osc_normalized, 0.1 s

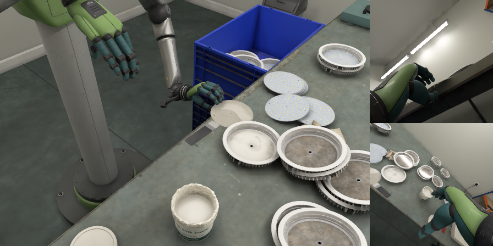R 477 -201 356, 0 0 -100, 100 0 0, 96, tips 15 -12 123, 21 106 124, 4 106 125, -13 107 122, -28 104 102. L 540 175 2, 97 -14 -21, -21 2 -98, 28, tips 15 -26 124, 21 -68 125, 4 -68 126, -12 -69 122, -28 -71 109. Camera 930 -591 718, -41 60 -69, 83 57 0

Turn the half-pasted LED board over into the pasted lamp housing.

[0.000, 0.000, 0.000, 0.000, 0.000, 0.000, -1.00, 0.000, 0.000, 0.000, 0.000, 0.000, 0.000, 0.000, 0.000, 0.000, 0.000, 0.000, 0.000, 0.000, 0.000, 0.000, 0.000, 0.000, 0.000, 0.000, 0.000, 0.000, 0.42, 0.000, 0.000, 0.000, 0.000, 0.000, 0.000, 0.000, 0.000, 0.000, 0.000, 0.000, 0.000, 0.000, 0.000, 0.000]
